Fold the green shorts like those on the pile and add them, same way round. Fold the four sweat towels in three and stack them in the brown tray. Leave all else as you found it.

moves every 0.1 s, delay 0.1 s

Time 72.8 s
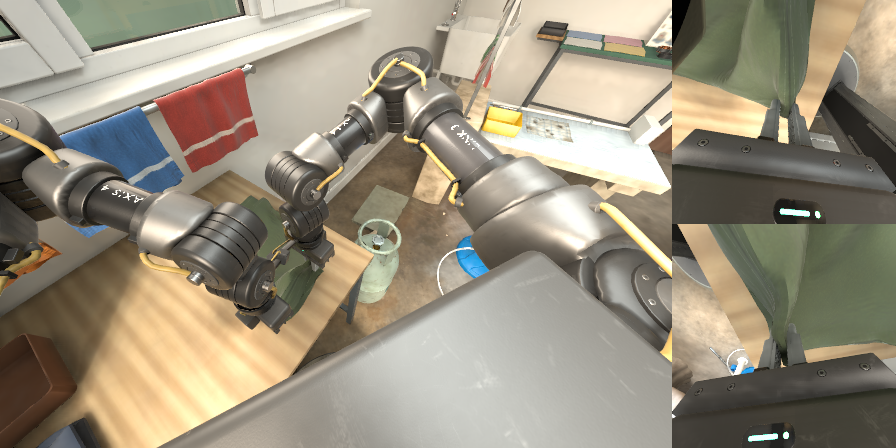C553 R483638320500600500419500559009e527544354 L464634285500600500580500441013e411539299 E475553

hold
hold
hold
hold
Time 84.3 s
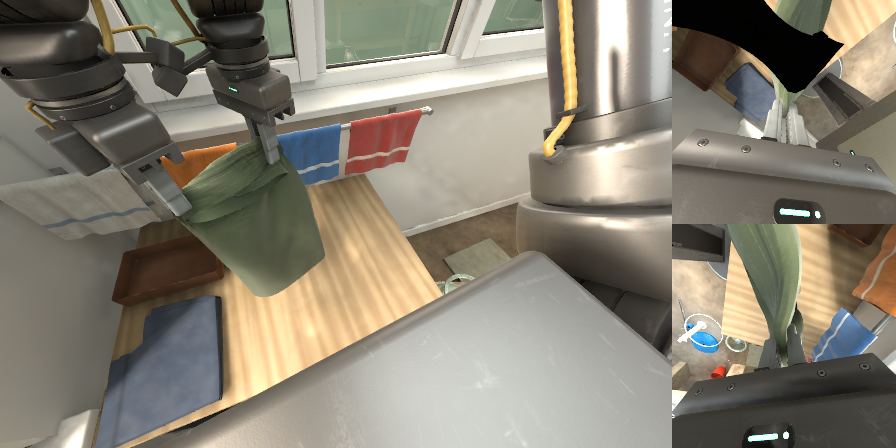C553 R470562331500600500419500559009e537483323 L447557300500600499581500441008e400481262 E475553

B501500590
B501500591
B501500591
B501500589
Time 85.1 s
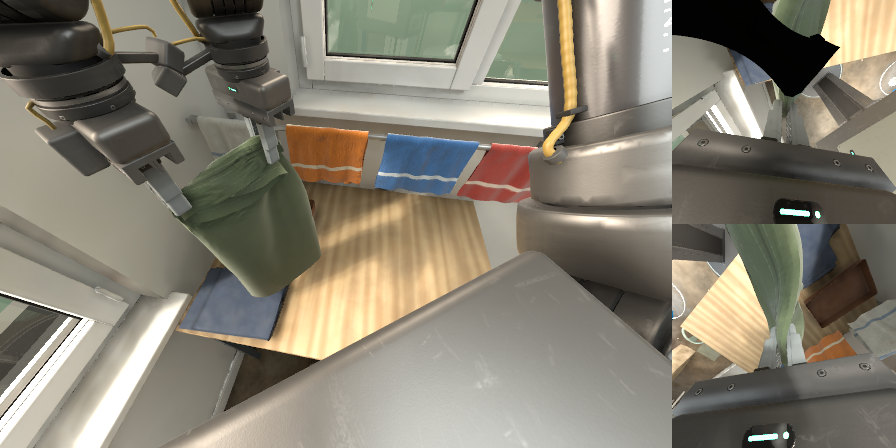C553 R470562331500600500420500559009e537483323 L447557300500600499581500441008e400481261 E475553

B501500577
B500500573
B500500569
R501499499 B501500563
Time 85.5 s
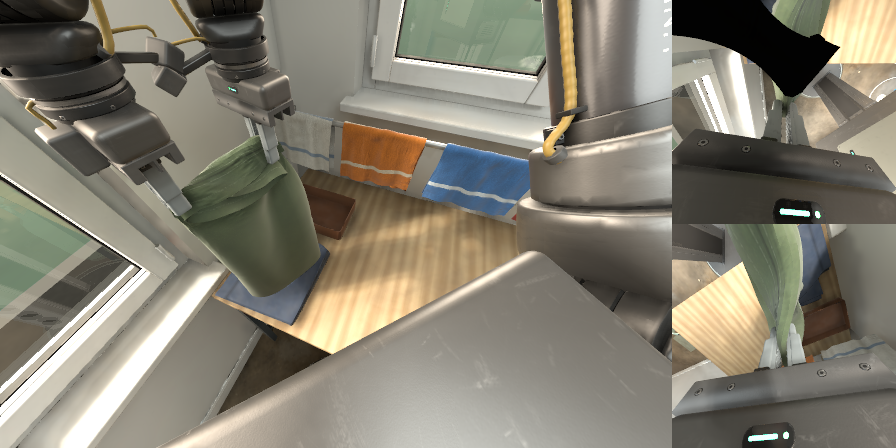C553 R470562331500600500420500559009e536483323 L447557300500600499581500441008e400481261 E475553

B501500558
B501500552
B500500547
R502499500 B501500540
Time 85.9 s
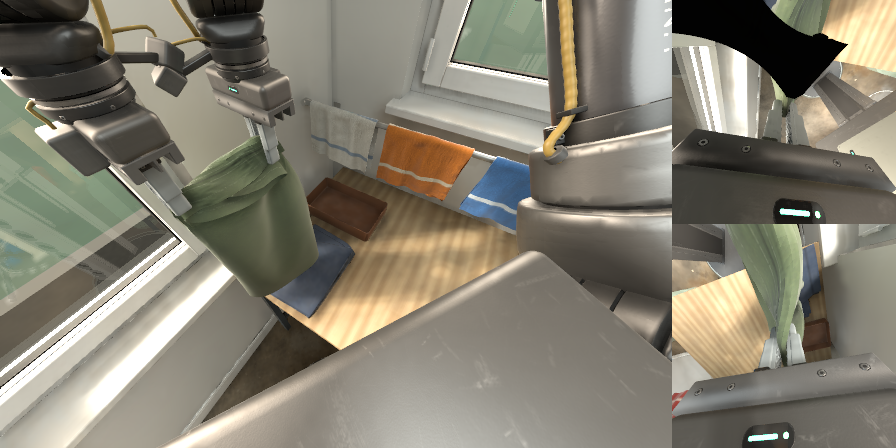C553 R470562331500600500420500559009e536483324 L447557300500600500581500441008e400481260 E475553

B500500534
B500500526
B500500520
L502500500 B501500512
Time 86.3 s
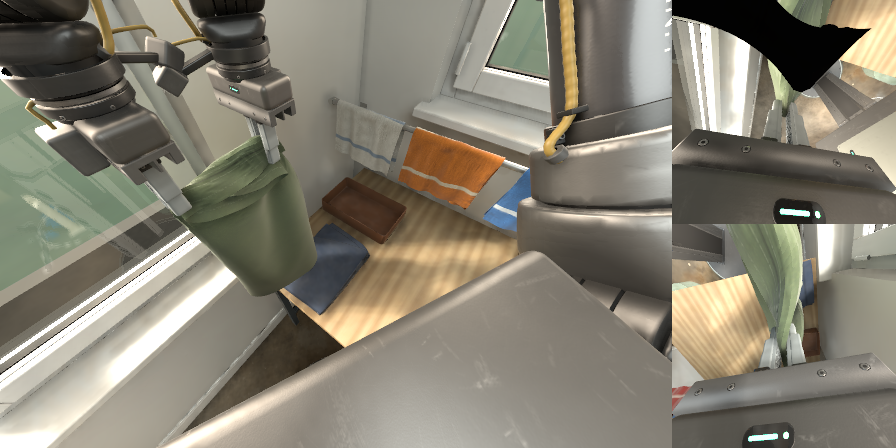C553 R471562331500600500420500559008e535483324 L447557300500600500581500441008e399481259 E475553

L502500501500500500500 B500500506
hold
hold
R501499499
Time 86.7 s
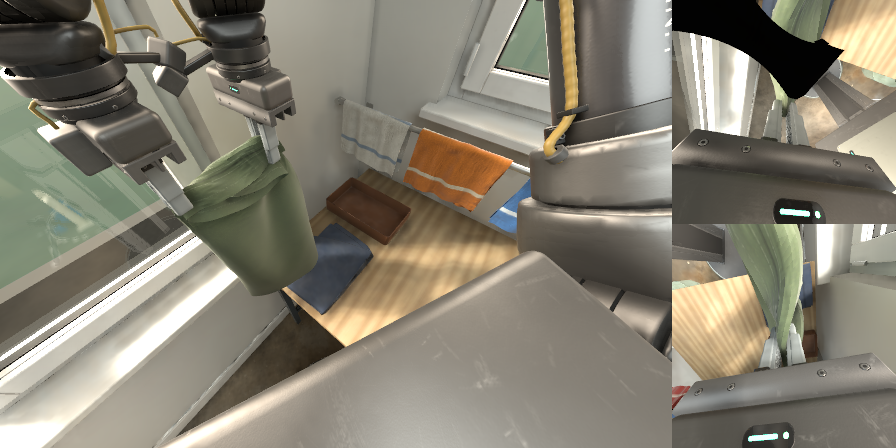C553 R471562331500600500420500559008e534483324 L448557300500600500581500441008e399481258 E475553

L500499499
hold
hold
hold
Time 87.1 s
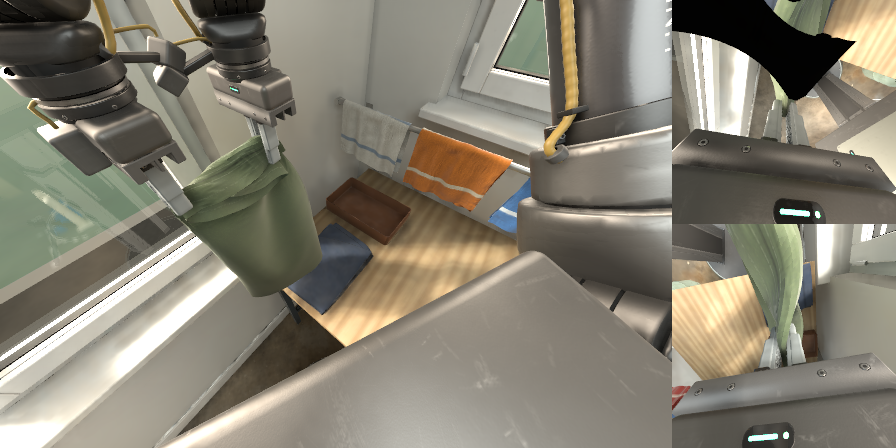C553 R471562331500600500420500559008e534483324 L448557300500600500581500441008e399481259 E475553

hold
hold
hold
hold
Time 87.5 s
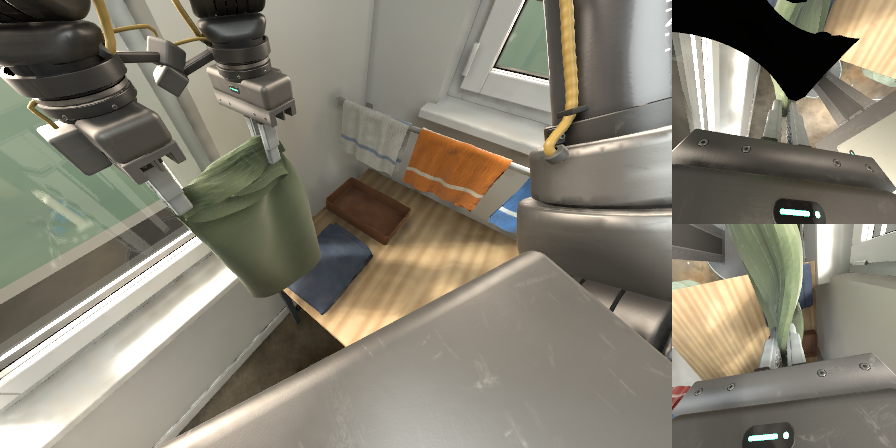C553 R471562331500600500420500559008e534483324 L448557300500600500581500441008e399481259 E475553

hold
hold
hold
hold
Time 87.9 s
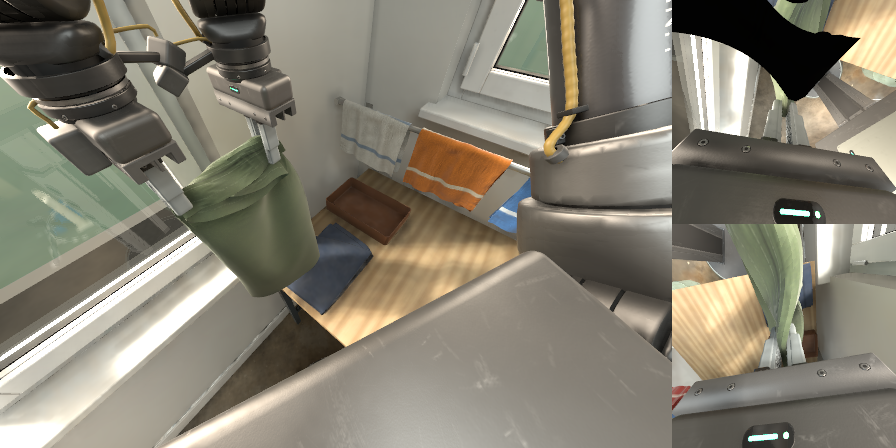C553 R471562331500600500420500559008e534483324 L448557300500600500581500441008e399481259 E475553

hold
hold
hold
hold
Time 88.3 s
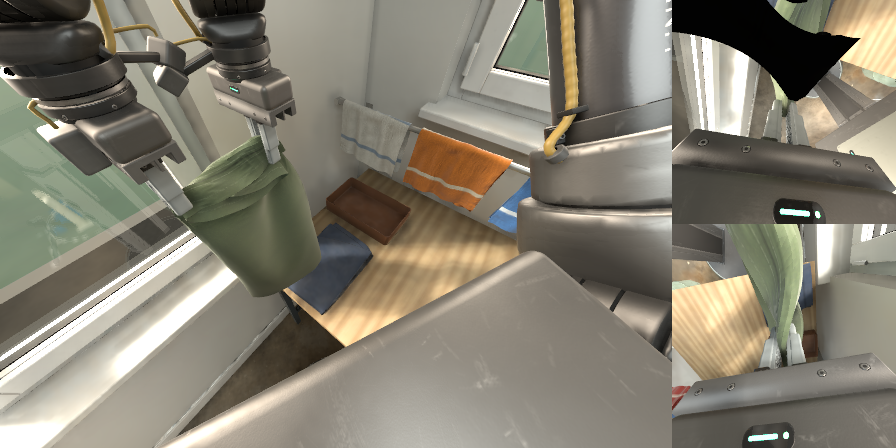C553 R471562331500600500420500559008e534483324 L448557300500600500581500441008e399481259 E475553

hold
hold
hold
hold
hold
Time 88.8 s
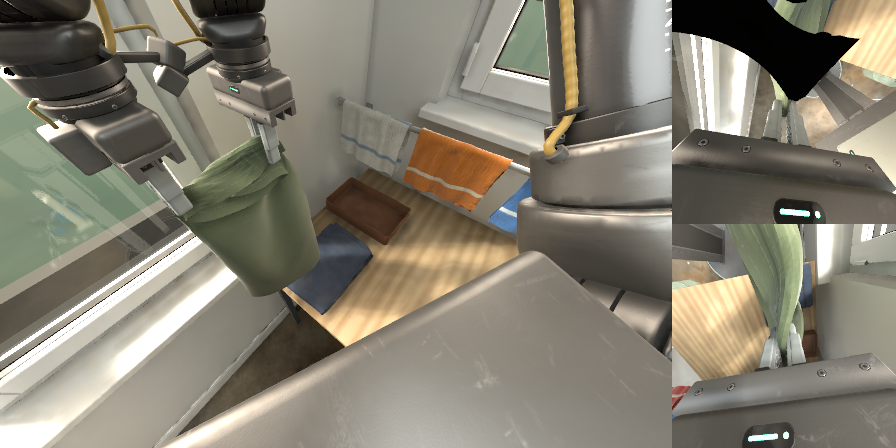C553 R471562331500600500420500559008e534483324 L448557300500600500581500441008e399481259 E475553

R501499507 L500500508e507497500
R501499515500501500500 L500500516500501500500e513494501
R502499522 L500500523e516495504
R503500523500501500500 L500500525500501500500
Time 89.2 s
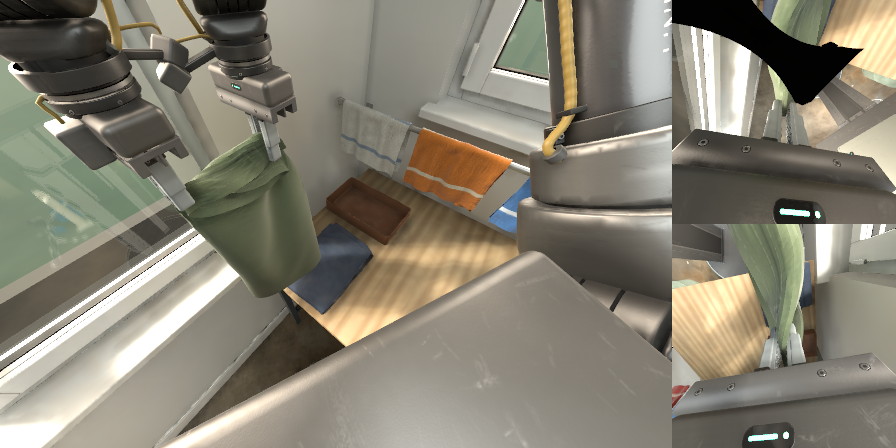C553 R471561334500600500420500560008e534483325 L448557303500600500580500441008e402480259 E475553

R503500524500501500500 L500500525500501500500
R502499524500502500500 L500500525501502500500
R501498524 L500500525
R502498525501501500500 L500500526501502500500
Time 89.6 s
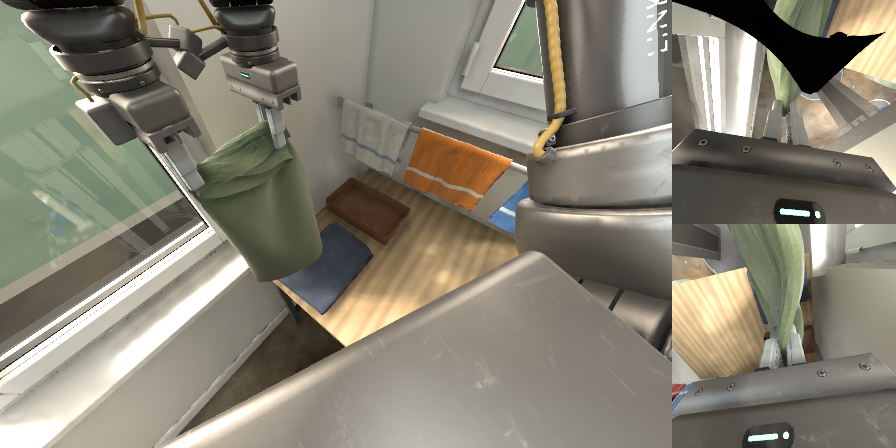C553 R472561343500600499421501561008e533484326 L448557312500600499579500439008e407480262 E475553

R502499526501501500500 L501500527
R503500527500502500500 L501500529500502500500
R503500528500502501500 L502500529
R503499529 L502500530500501501500
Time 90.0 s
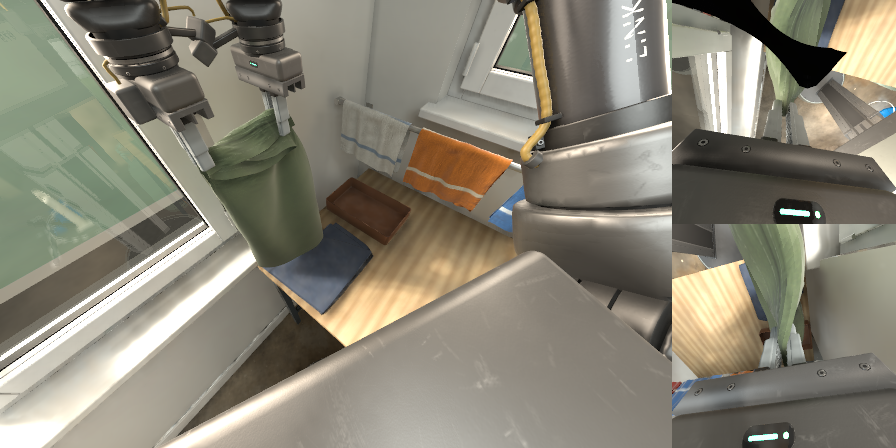C553 R473561353501600500422501563008e531486327 L448557323500600500578500437008e414482268 E475553

R503500530501501500500 L503502530501501501500
R503501532 L503503532
R503504533 L503506532
R503506530 L502509530500500500500
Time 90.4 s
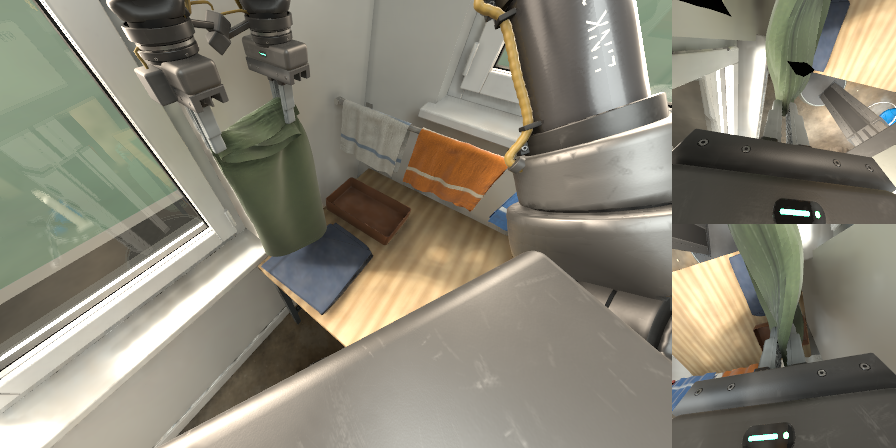C553 R474562365500600500423500564008e527489328 L449558335500600500577500436008e424485275 E475553

R503511521 L503515521
R504515510 L504518510
R506523499 L506524500
R508527493 L508527494
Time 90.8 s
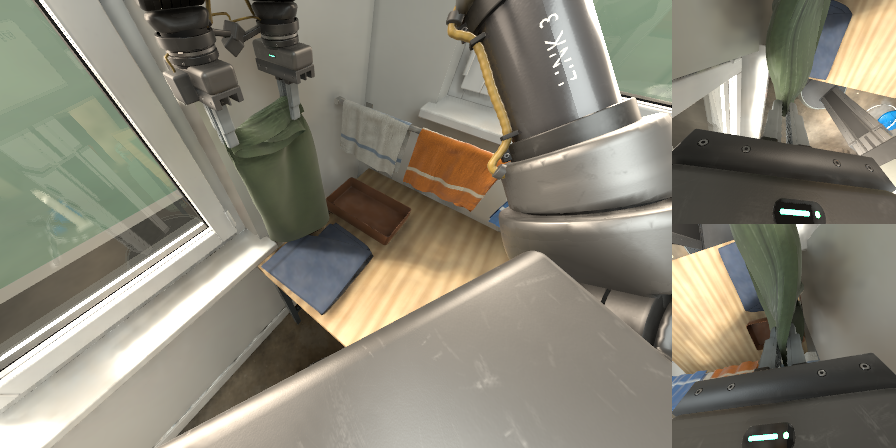C553 R475566374500600500423500564008e524493330 L450563344500600499577500436008e431491281 E475553

R509528491e521507514 L510528491
R510525492e520505511 L510525492
R511522491 L511523491
R512521489 L512521489
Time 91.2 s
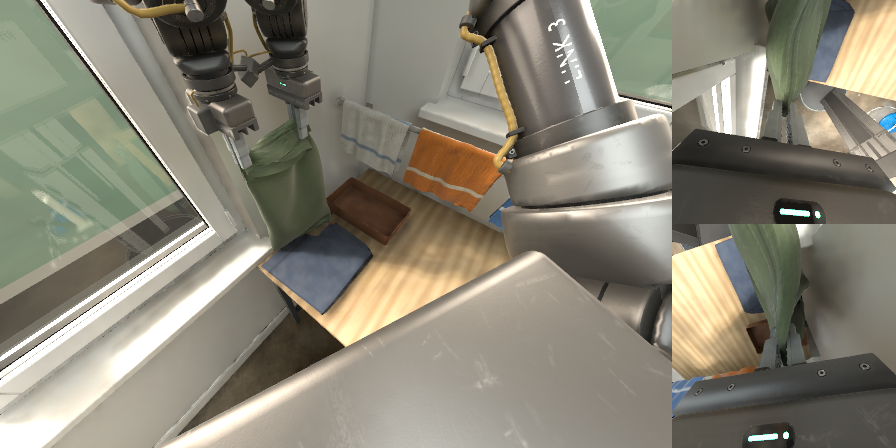C553 R478577372500600500423500564008e531496336 L454574342500600500577500436008e426496284 E475553

R513519488 L513520488
R514518487 L513519487
R514516487 L514517487
R515516487 L514515487
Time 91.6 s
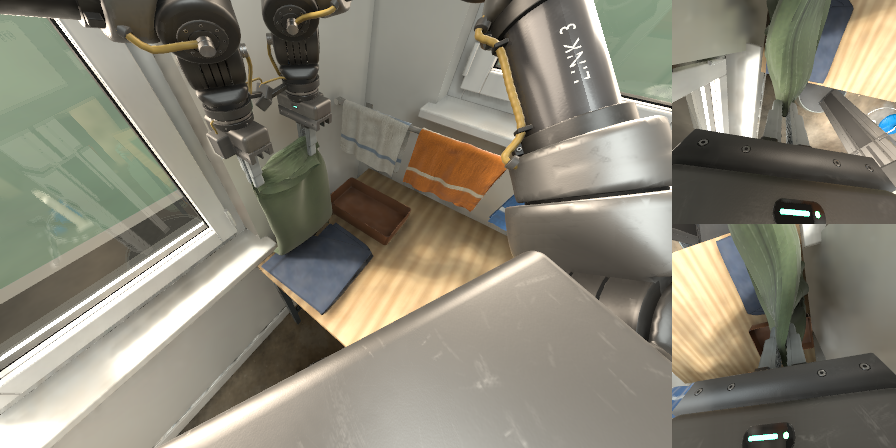C553 R483585368500600500423500564008e538499340 L458582338500600500577500436008e423499286 E475553

R514514487 L514514487
R514512487 L513512487e500503502
R509507491 L509508490
L504503495
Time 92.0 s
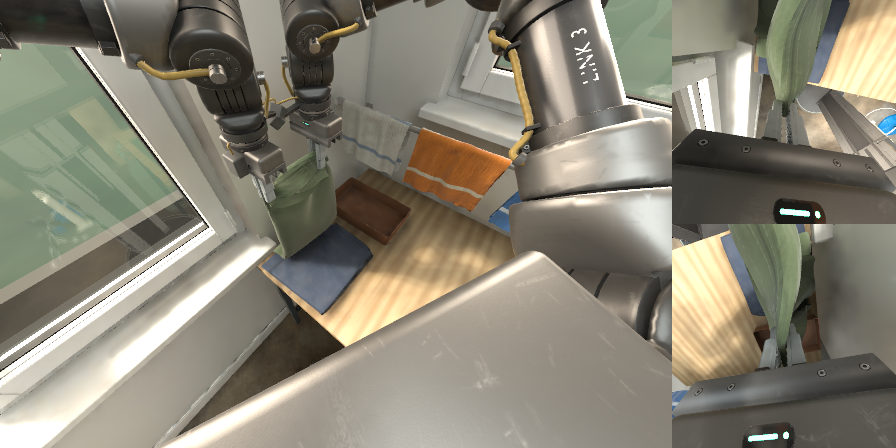C553 R489591363500600500423500564008e545501342 L464588333500600500577500436008e422502288 E475553

hold
hold
hold
hold
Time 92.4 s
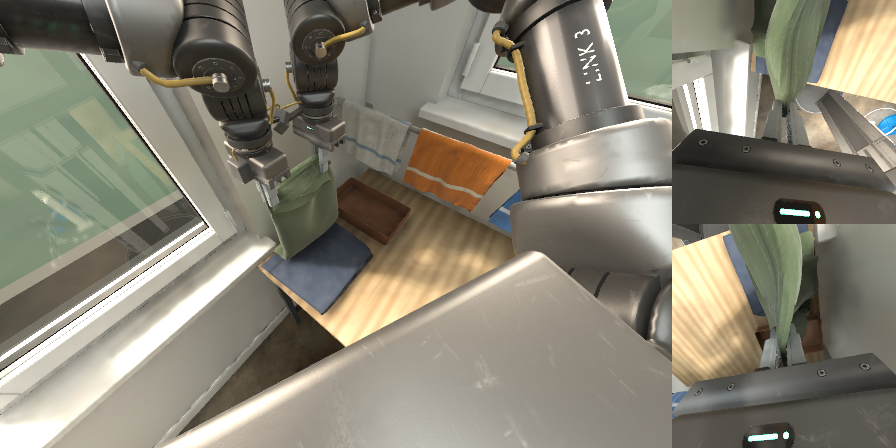C553 R490592362500600500423500564008e546501343 L465589332500600500577500436008e422502288 E475553

R501499499
hold
hold
hold
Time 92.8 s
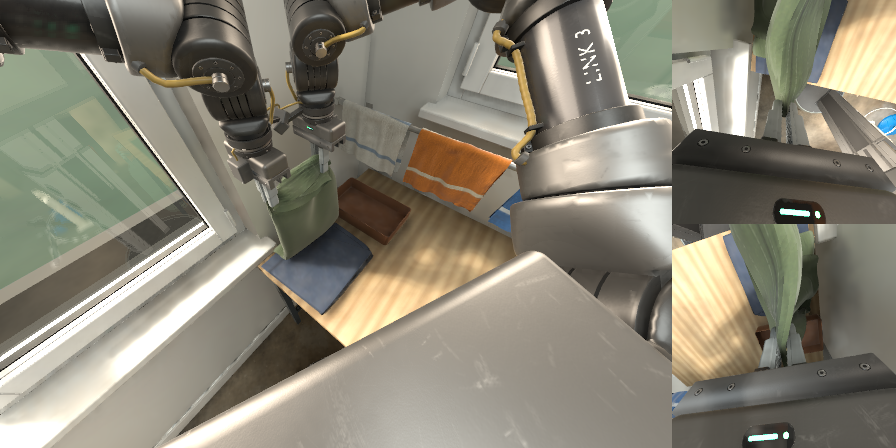C553 R490592362500600500423500564008e546501343 L465589332500600500577500436008e422502288 E475553

hold
hold
hold
hold
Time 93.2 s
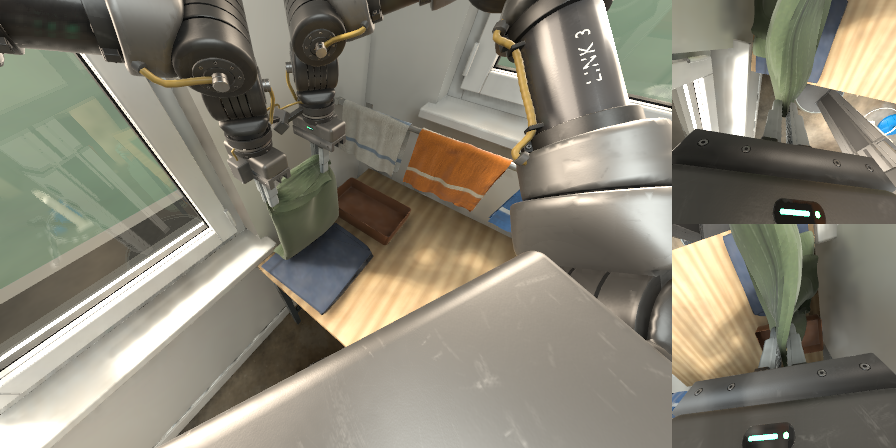C553 R490592362500600500423500564008e546501343 L465589332500600500577500436008e422502288 E475553

hold
R505500494 L505500494
R511500488 L511501488
R516500484 L516501484
R517501483 L517501483
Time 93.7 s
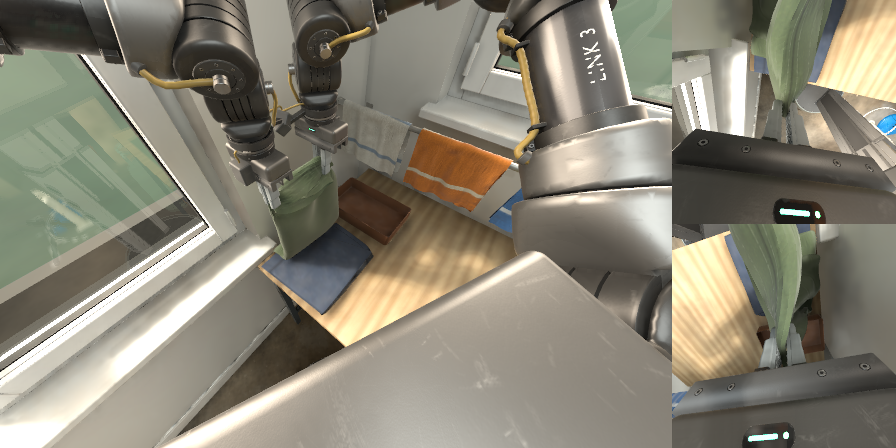C553 R492592360500600500423500564008e549501342 L467589330500600500577500436008e423502288 E475553

R518502483e519497499 L517502483
R516503483499500500500e518497498 L516503483
R516504483e518498499 L515505483
R516505483e517500500 L515505483
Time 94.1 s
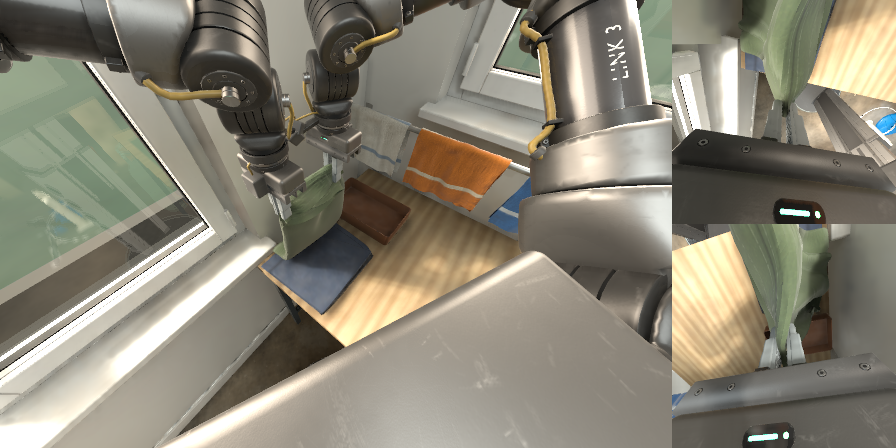C553 R498593353500600500423500564008e555500342 L473590323500600500577500436008e424502288 E475553

R516505483e516501500 L516506483
R515507484e515502501 L516507483
R515510484e513504502 L515511484
R514514485e511506504 L514514485
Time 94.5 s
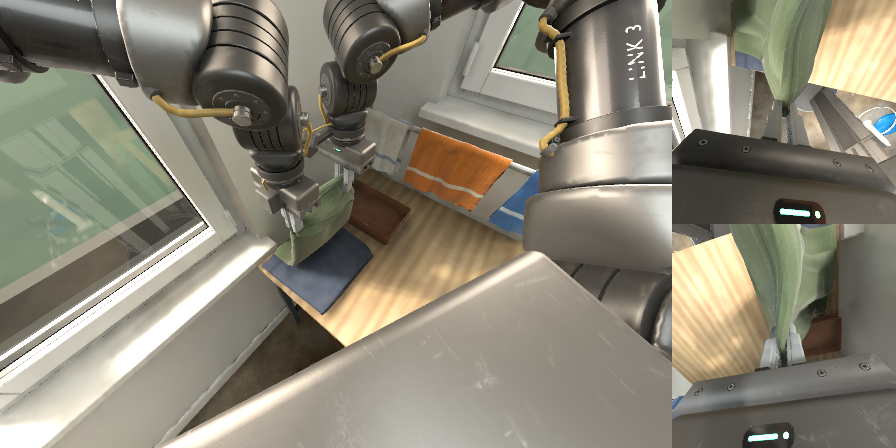C553 R504595347500600500423500564008e561500342 L479592317500600500577500436008e427503289 E475553

R513518485e508508505 L512518485500500499500
R512520486e506510506 L512520486
R511521486e504512507 L511522486
R511521487e504512507 L511522487
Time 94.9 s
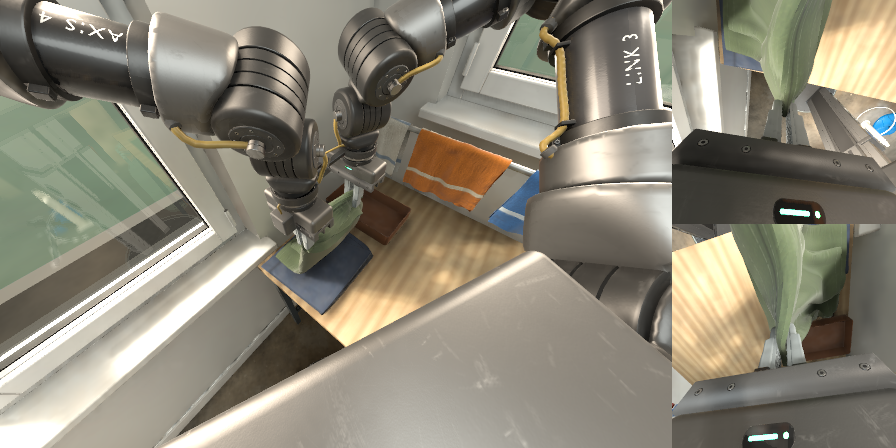C553 R509602341500600500423500564008e564503344 L484599311500600500577500436008e429507292 E475553

R511521487e503511507 L511521487
R511520488 L511520488
R511519488 L511519488
R510517489 L510518489
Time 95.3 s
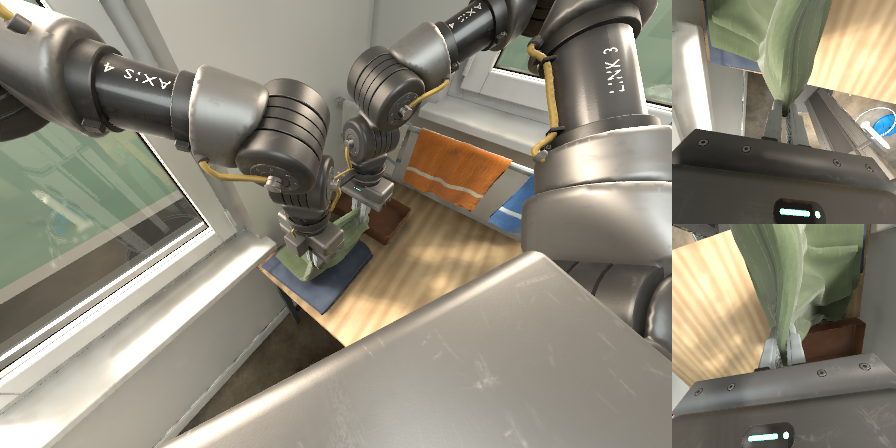C553 R514610336500600500423500564008e565508347 L489608306500600500577500436008e433512295 E475553

R509517490 L509517489
R509517491 L509517490e512509504
R509516491e504518508 L508516491
R508514492e507521509 L507515493
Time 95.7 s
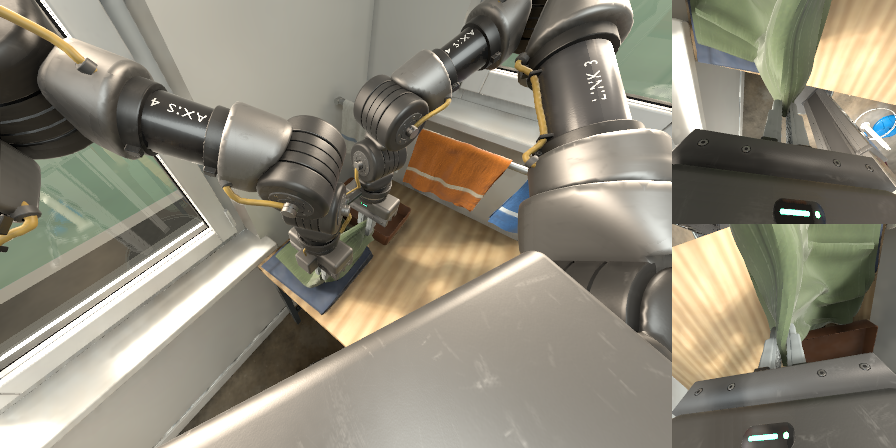C553 R518618332500600500423500564008e566515350 L493616302500600500576500436008e439518297 E475553

R505509495 L505509495
hold
R499500499
hold
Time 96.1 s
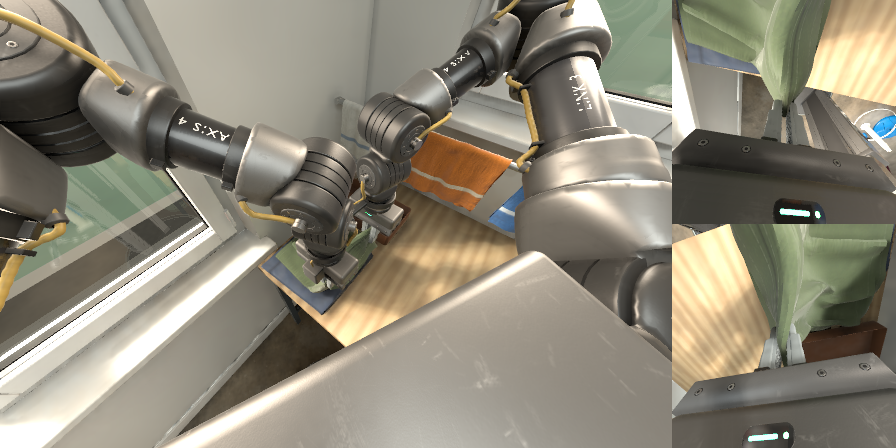C553 R520621330500600500423500564008e566519352 L494619300500600500577500436008e440519298 E475553

R499499499500500501500
hold
hold
hold
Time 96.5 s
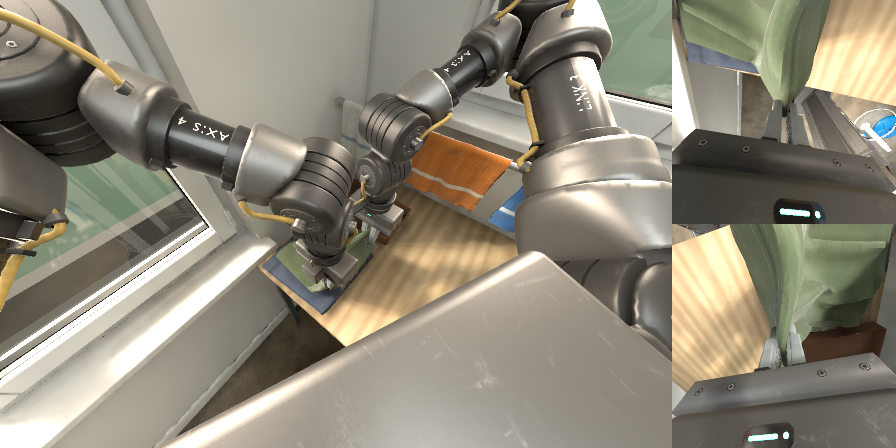C553 R520621330499600500423500564008e567519352 L494619300500600500577500436008e440519298 E475553

hold
R501501498499500498500 L500501497498499499500
R502502496497500496500 L502501494497499497500
R503503494496500494500 L504502493496500495500
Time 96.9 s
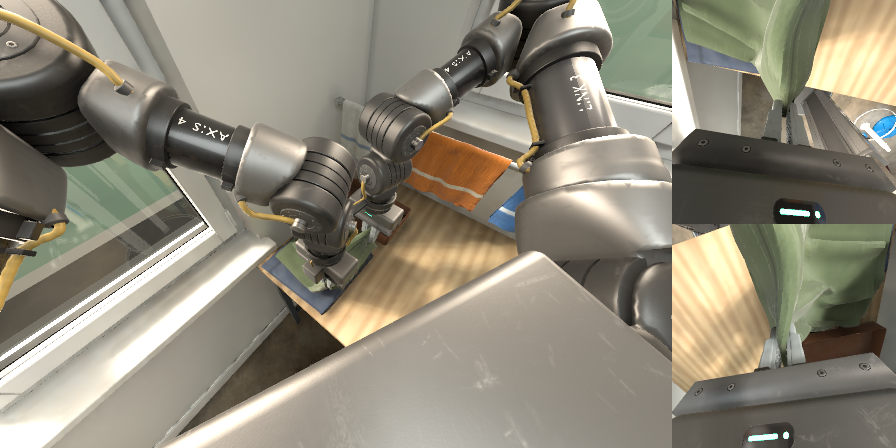C553 R520621330500600499423500564008e567519352 L495619300501600499577499436008e440520298 E475553

R503503493495500494500 L504502492496500494500
R504503492495499494500 L504502491495500494500
R504503492495499494500 L504502490494500494500
R505503492495500493500 L505502490494500494500
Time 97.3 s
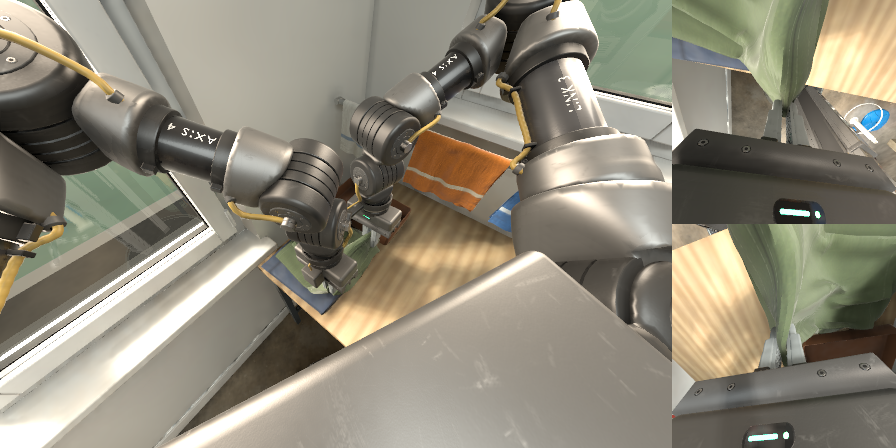C553 R521623327508599493424510564008e563520352 L496620297508599494577490436008e435523299 E475553

R505504491494500493500 L505502490494500494500
R504504491494500493500 L505502489494500493500
R504503491495500493500 L505502489494500493500
R504503491495500493500 L505502489495500493500
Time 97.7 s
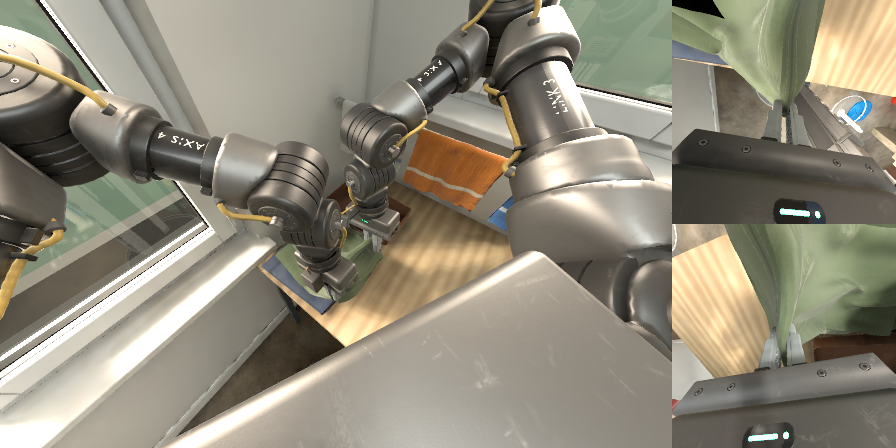C553 R523624324517598486425522562008e558522353 L498621293516598486575478437008e430528300 E475553

R505503490495500494500 L506502489495500494500
R505503490495500494500 L506503490495500494500
R505502491495500494500 L506503490494500494500
R504502492495500494500 L505502491495500494500
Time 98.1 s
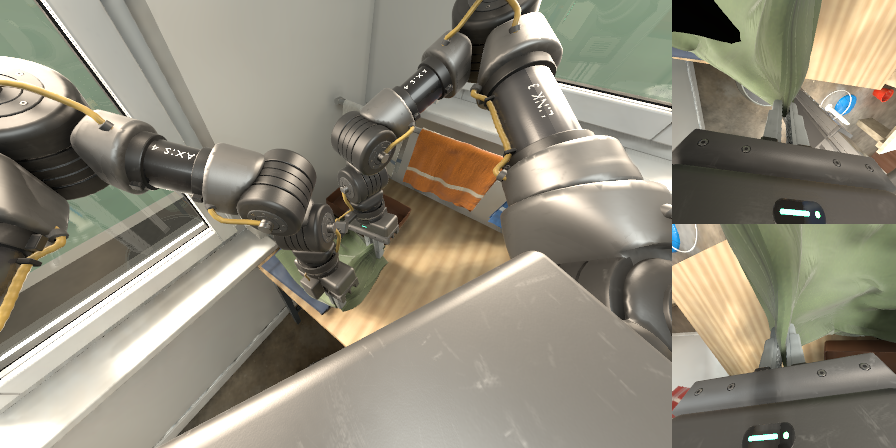C553 R525626321525595479427532561008e553524354 L500622289525595479573468439008e425533301 E475553

R503502493496500495500 L504501492496500495500
R502501495497500497500 L502501494
R502500497 L502500497498500499500
L501500499
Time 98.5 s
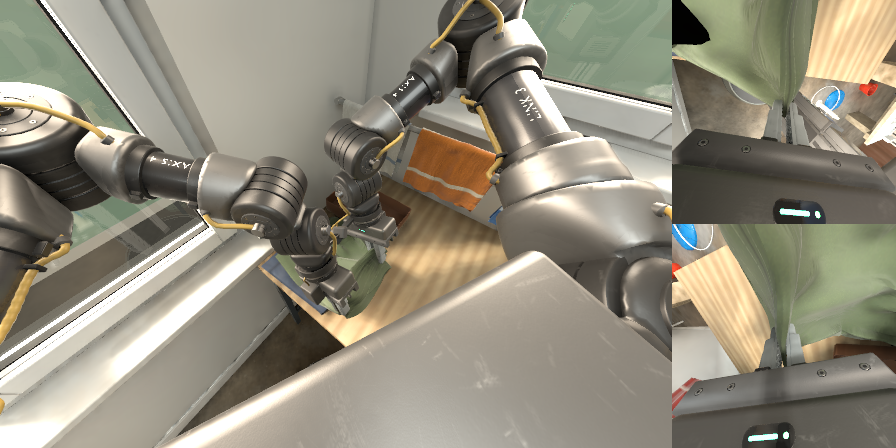C553 R526627318531591474430541558008e551526354 L502623286531592474570460441008e422538302 E475553

hold
hold
hold
hold
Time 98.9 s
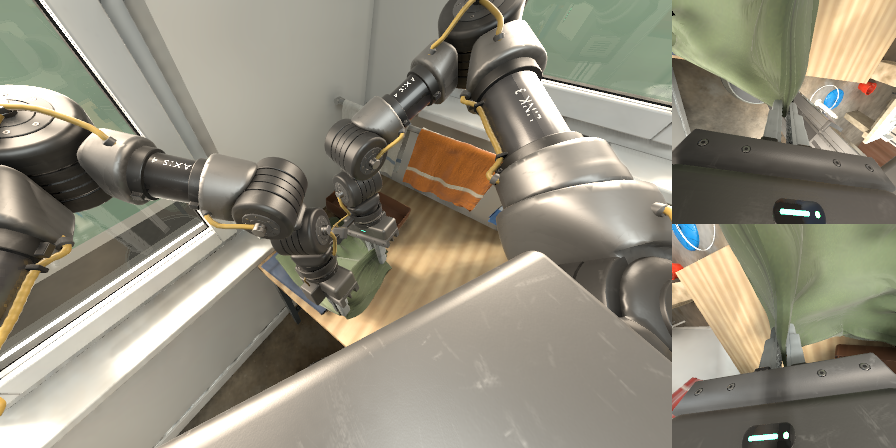C553 R526627318531591474430541558008e550526354 L502623286531591473570460442008e422538302 E475553

R499499500 L499499499
hold
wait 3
R499500500 L499500499 B500500499
R498500500500499500500 L499500500500499500500 B499500497
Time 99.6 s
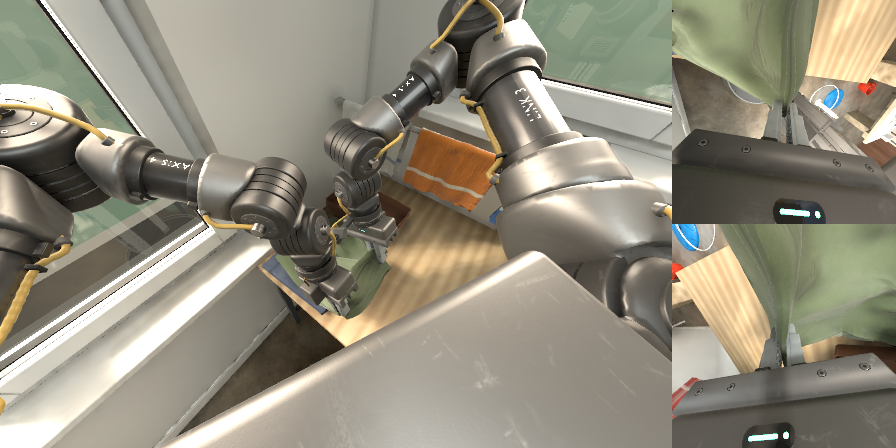C553 R526627318531591474430541558008e550526354 L502623286531591474570460442008e422538302 E475553

R498500501 L498500500 B499500494
R497499501 L498499501 B499500492
R497499502500499499500 L497499501500499500500 B498500491
R495500503 L496500502 B498500489
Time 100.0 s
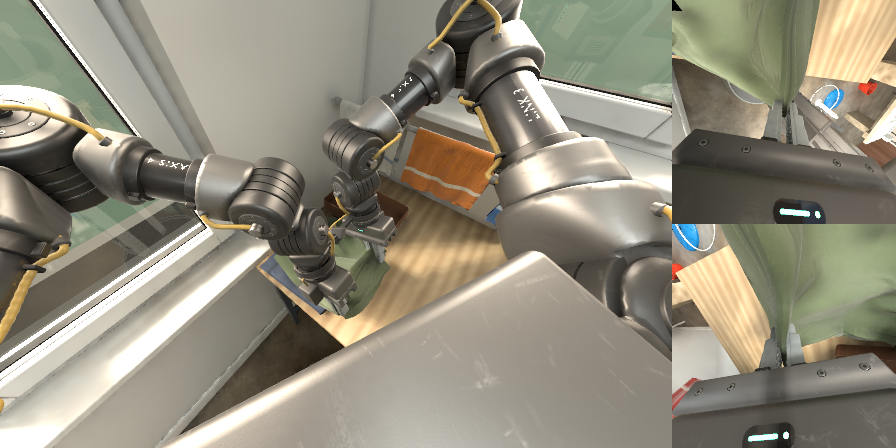C553 R525627318531591474429541558008e549526355 L501623286531592474571460442008e421538302 E475553

R493500503500498500500e490496498 L494500501500498500500 B497500487
R491499503500498500500e490496498 L494500501500498500500 B497500485
R490499504500497500500 L493499502500497500500 B497500484
R489499504500497500500 L492499501500497500500 B497500483
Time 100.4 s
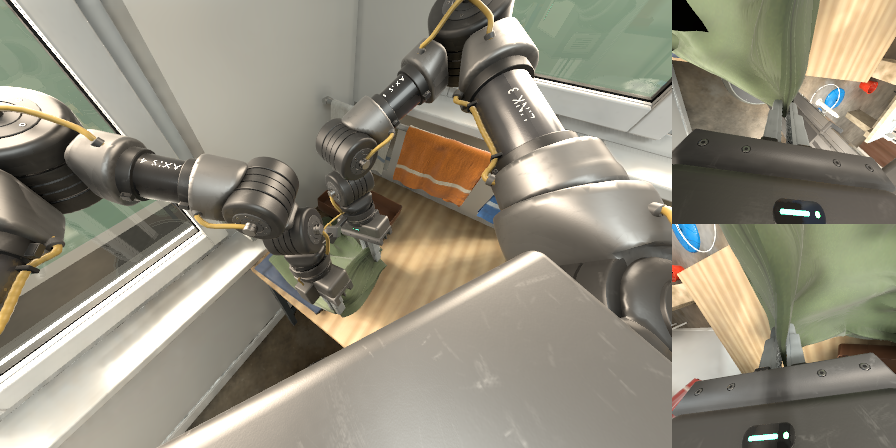C553 R522627319532591475428541556008e546525354 L499623287531592475572460444008e419538301 E475553

R488500505500497500500 L491499502500497500500e490496497 B497500482
R486500506500497500500 L490500503500497500500 B496500480
R485500505500496500500 L489500503500496500500 B496500479
R484499505500496500500 L489500502499496500500 B496500478
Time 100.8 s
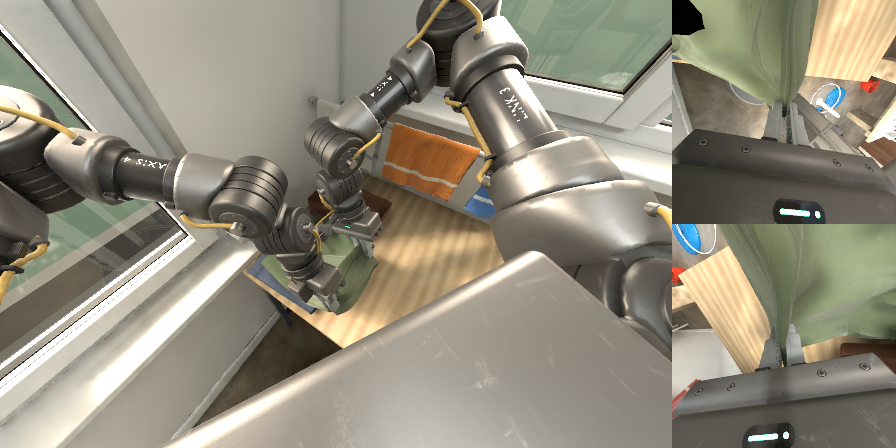C553 R518627321533591476426541553008e541525353 L496622288532592476575460447008e415537300 E475553

R483499505500495500500 L488500501499496500500 B496500477
R482499506500495500500 L487500502500496500500 B495500476
R481500506500495500500 L486500503500495500500 B495500475
R481500505500496500500 L487499502500495500500 B495500475
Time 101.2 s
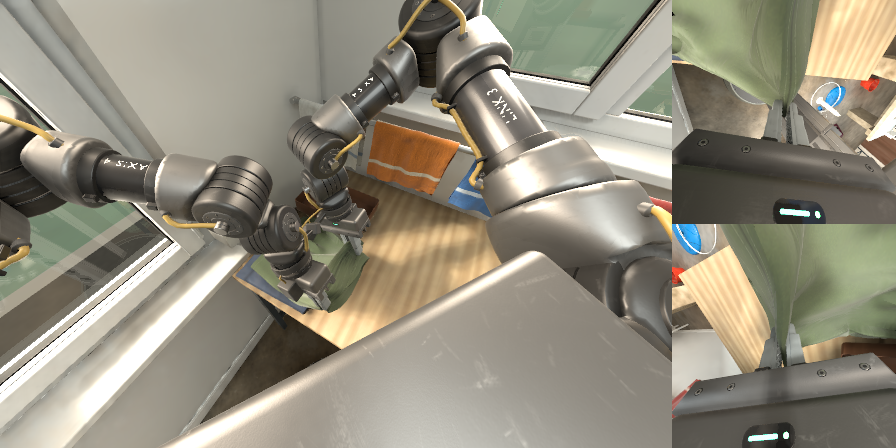C553 R511626324534591478423541548008e535524352 L491623289534592478577460451008e410537298 E475553

R480500504500495500500 L486499501500495500500 B495500474
R479499504500495500500 L485500501500495500500 B495500474
R478499504501495500500 L485500501500495500500 B495500474
R478500504501494500500 L485500500500495500500 B495500474
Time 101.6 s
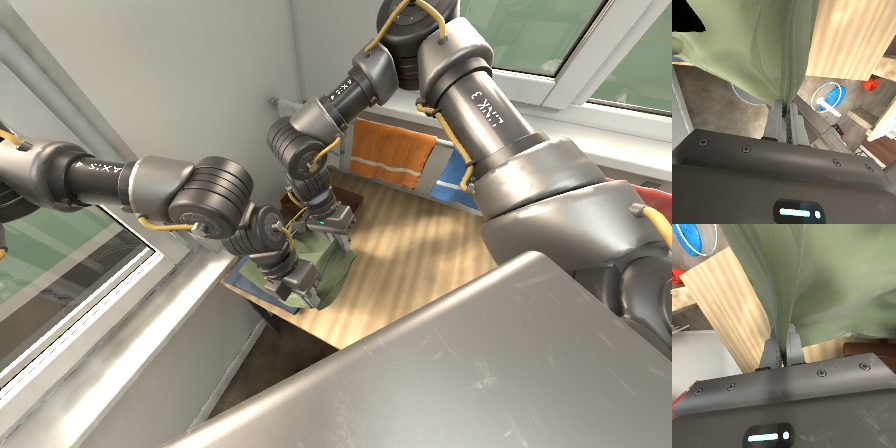C553 R503626326536591480420541543008e527525350 L486623290535592481581460457008e403537296 E475553

R478500503500494500500e475497489 L485499500500495500500 B495500474
R479500503500495500500 L485499500500494500500 B495500475
R478499503500495500500 L485500499500494499500 B495500475
R479499502500495500500 L485500499500495500500 B496500476
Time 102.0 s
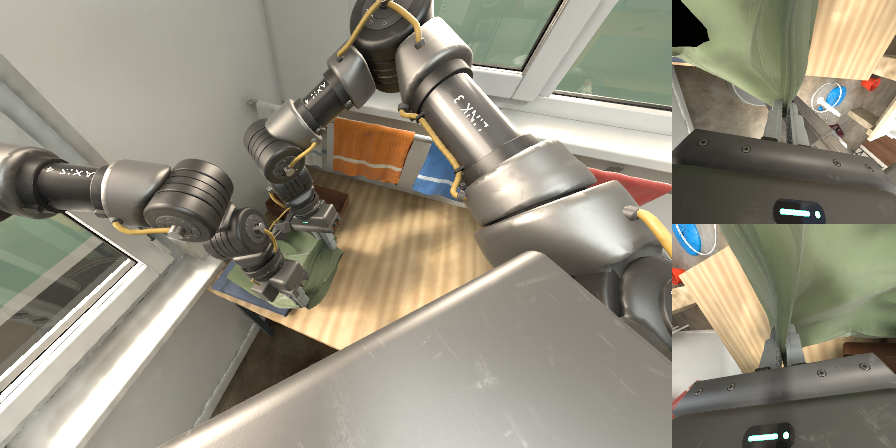C553 R494627327537591483417541537008e517524346 L480623290536592483584460463008e397538294 E475553

R478499502500495500500 L485500499499495500500 B496500476
R479500501500495500500 L486500499499495500500 B496500478
R480500501500495500500 L487500498500495500500e484498491 B496500478
R481500500500495500500 L488499497500496500500e488497492 B496500480
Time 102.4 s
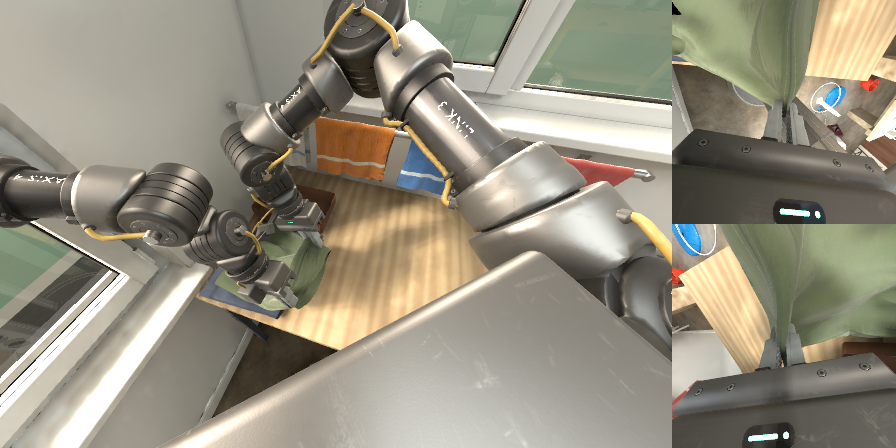C553 R486627328538591486414541532008e509525342 L474623290538591486586460469008e390539290 E475553

R482499500500495500500 L488499498500496500500e488497492 B496500481
R483499499500495500500 L488500498500495500500 B496500483
R484500499501496500500 L489500498500496500500 B497500483
R485500499501497500500 L490500497500496500500 B497500485
